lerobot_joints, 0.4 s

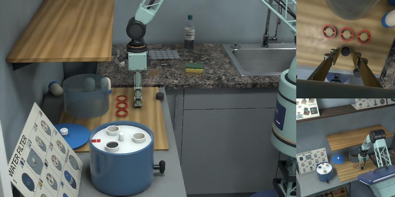R joints 6 45 106 0 30 -5, 785 -76 41, -1 0 -100, 0 -100 0, 54. Torso joints 216. Camera 837 1749 946, -5 -89 -45, -100 5 0
{"j1.pos": 5.7, "j2.pos": 44.7, "j3.pos": 105.5, "j4.pos": -0.1, "j5.pos": 30.4, "j6.pos": -5.5, "grip.pos": 30, "t1.pos": 216.1}

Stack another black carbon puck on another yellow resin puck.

{"j1.pos": 5.7, "j2.pos": 44.8, "j3.pos": 106.0, "j4.pos": 0.0, "j5.pos": 29.1, "j6.pos": -5.6, "grip.pos": 13, "t1.pos": 216.2}
